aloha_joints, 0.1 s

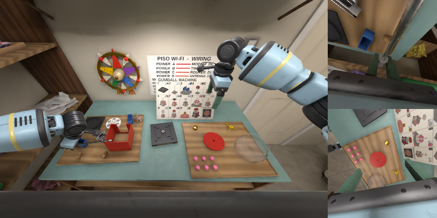R joints 101 37 -76 85 88 -103 -36, 529 -228 306, 0 0 -100, 99 -11 0, 110. L joints 98 65 -113 112 59 -91 -34, 388 455 115, -1 51 -86, -100 -4 -1, 20. Torso joints 500. Base. Head 0 44. Camera 119 0 629, 72 0 -70, 0 -100 0
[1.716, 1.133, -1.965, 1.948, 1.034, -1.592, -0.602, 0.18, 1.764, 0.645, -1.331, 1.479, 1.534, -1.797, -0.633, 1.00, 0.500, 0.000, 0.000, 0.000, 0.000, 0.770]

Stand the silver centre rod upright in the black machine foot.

[1.803, 1.119, -1.919, 1.982, 1.183, -1.604, -0.602, 0.00, 1.767, 0.646, -1.329, 1.482, 1.535, -1.799, -0.631, 1.00, 0.499, 0.000, 0.000, 0.000, -0.001, 0.769]
